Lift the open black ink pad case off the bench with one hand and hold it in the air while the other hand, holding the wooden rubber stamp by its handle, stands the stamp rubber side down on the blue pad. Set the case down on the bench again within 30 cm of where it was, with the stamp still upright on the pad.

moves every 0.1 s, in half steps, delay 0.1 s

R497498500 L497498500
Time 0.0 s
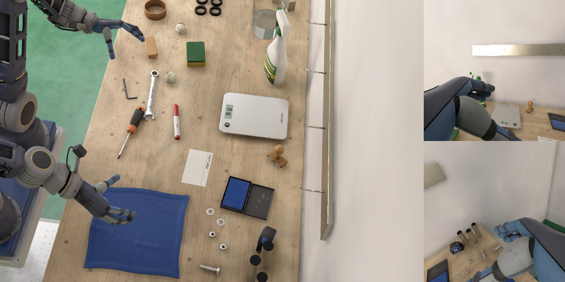C555 R463807423571552547542523412081t513490603i518589604m503590605r489590602e345741419 L451823558556552435417533455081t513510603i518411604m503411605r489410602e387744536

Re500498510
R498498499e502494528
Re503494537
Re503494537
Re502496531 L498498499
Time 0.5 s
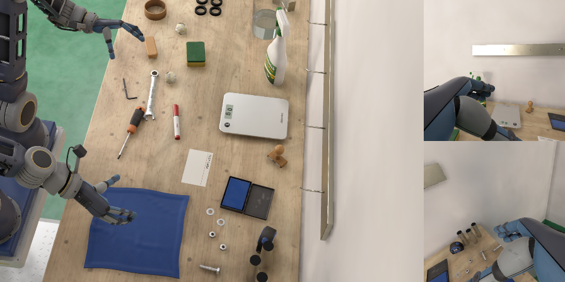C555 R463806423571552547542523412081t513490603i518589604m503590605r489590602e345740424 L451823558556552435417533455081t513510603i518411604m503411605r489410602e387744536

Re503496527
Re504498522
Re501498518
Re501498516
hold
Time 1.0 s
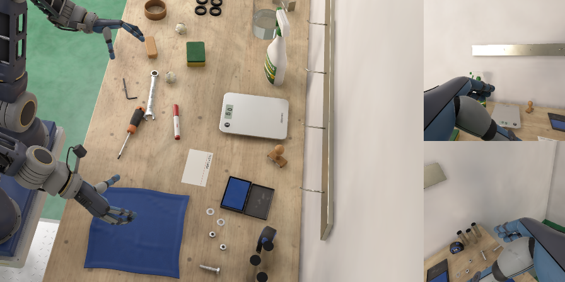C555 R463807423571553547542523412081t513490603i518589604m503590605r489590602e346739431 L451823558556552435417533455081t513510603i518411604m503411605r489410602e387743535

Re502500511
hold
Re502500511
hold
hold
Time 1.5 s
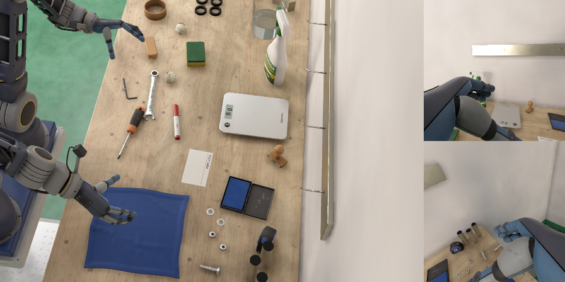C555 R463807423571553547542523412081t513490603i518589604m503590605r489590602e347739434 L451823558556552435417533455081t513510603i518411604m503411605r489410602e387744535

Re503498507
R497498500
hold
Re501500506
R505504504497496500500 L509502494503500500500t500490501i500510501m500511500r500511500
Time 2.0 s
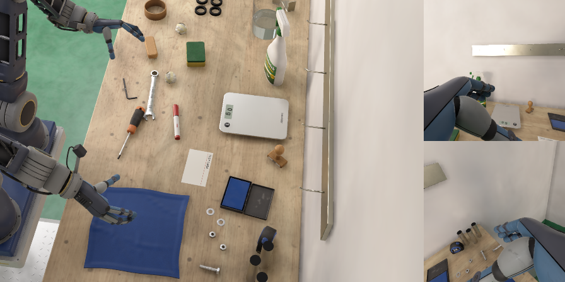C555 R463807423571553547542523412081t513490603i518589604m503590605r489590602e347739435 L451823558556552435417533455081t513510603i518411604m503411605r489410602e387743536

R522514511492490501500 L531506485507500500500t500489501i500512501m500512500r500512500
R540526519489484502500e561490480 L554510473513500502500t500487501i500513501m500512500r500512500
R554536527488480503500 L577512462516498502500t500495500i500501500m500501500
R561542532486480502500 L591516457516498502500t500484500i500507500m500504500r500506500
R564546534486480502500 L594520455514498501500t500496500i500503500m500505500
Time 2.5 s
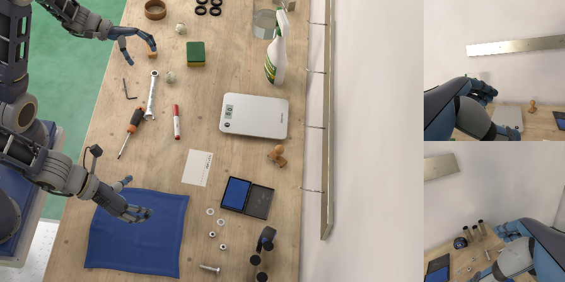C555 R472813428563558551552516416081t513490603i518589604m503590605r489590602e359737432 L465826552556558441417537458062t513497605i518423606m503422605r490424602e391743533

R564546534485480504500 L593520456514498501500m500505500
R564548534485480504500 L593520456516498502500t500496500i500502500
R563548533486480502500 L593522456517498500500t500502500i500501500m500501500
R563548533486480502500 L592524458517498500500m500501500
R560548533485480504500 L592524458516498502500
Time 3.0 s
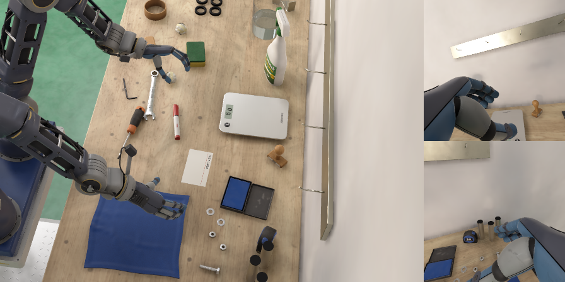C555 R490827437551567553567507426081t513490603i518589604m503590605r489590602e386738438 L491833541556567451417541463051t513491605i518428606m503427605r490427602e403746533

R560548533485480504500 L592524458516498502500e557524499
R560550536486480502500 L591526457516498502500
R559552535486480502500 L589528459514498501500
R557552534488482503500 L591530457514500501500
R557552534486482502500 L591532460517498500500
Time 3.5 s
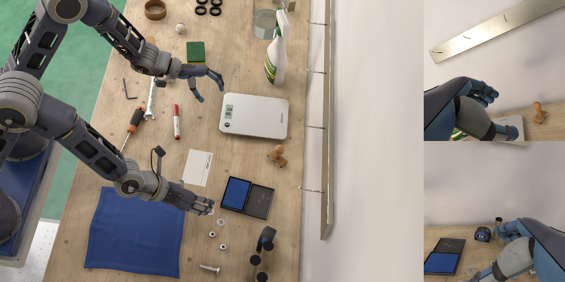C555 R506841447539576552579501439081t513490603i518589604m503590605r489590602e409747444 L516841530555574461417545468053t513493605i518428606m503428605r490427602e419753531

R556554536485480504500 L590536461517498500500
R553556539485480504500 L588538460516498502500e574548455
R553558536486480502500 L587542462516498502500e575552434
R549558538486480502500 L586544463516498502500e577558415
R546560536485480504500 L583548464517498500500e572566411
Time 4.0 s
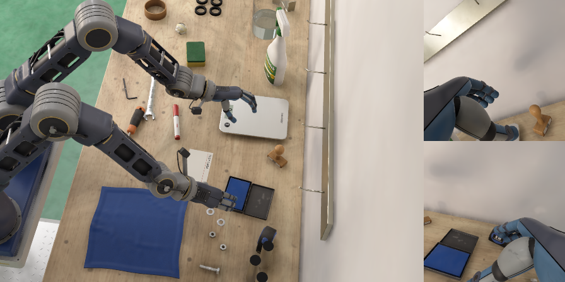C555 R521857457527584547589496455081t513490603i518589604m503590605r489590602e427760448 L541852520554580473416547474053t513493605i518428606m503428605r490427602e439765520

R541562535485480504500 L579552466516498499500e564574418
R535558530486482502500 L568550470514498501500e553574430
R523544526489484502500 L551542480514498501500e540564445
R514528518492488501500 L531528488510498500500e525546462
R505512506 L514512495e512524479
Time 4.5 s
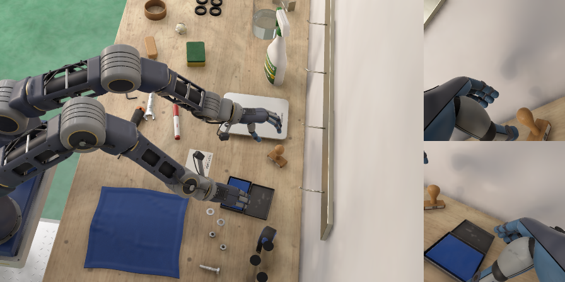C555 R530872464517590540596495471081t513490603i518589604m503590605r489590602e439773450 L559865513553584485416550480053t513493605i518428606m503428605r490427602e454783501

hold
R497498500
hold
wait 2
R496496499 L494496501
hold
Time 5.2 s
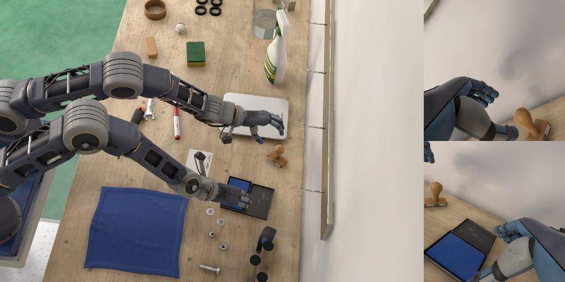C555 R531873465516590539596495472081t513490603i518589604m503590605r489590602e440775450 L560866513553584486416550480053t513493605i518428606m503428605r490427602e456786499

L497496500
hold
R497498500
R499500502 L498500499
R503518507 L508514496
R505538514 L520532490
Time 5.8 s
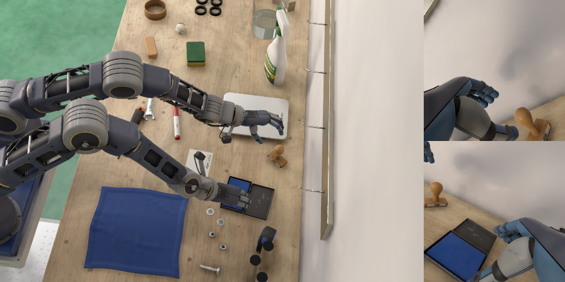C555 R531874465517590539596495472081t513490603i518589604m503590605r489590602e440775451 L560866513553584486416550480053t513493605i518428606m503428605r490427602e456785499

R509552519500498500500 L528542488e523556485
R511552518 L528542488e523562475
R507544517 L523536492e519556474
R504532515 L517526493501502498500e514546478
R503522510 L511518495e509534484
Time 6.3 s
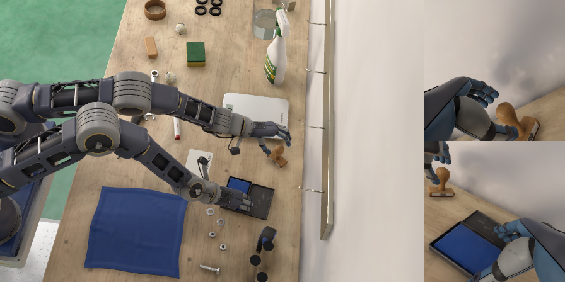C555 R533886470516590540596495473081t513490603i518589604m503590605r489590602e445785456 L567877510553584486416550480053t513493605i518428606m503428605r490427602e461798494

R501516508 L506514495e507526490
R499508504 L503506500
hold
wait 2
Rt500510501i500490501m500489500r500489500 Lt500491500i500509500m500511500r500511500
Rt500512501i500488501m500488500r500488500 L498498499t500489500i500511500m500512500r500512500
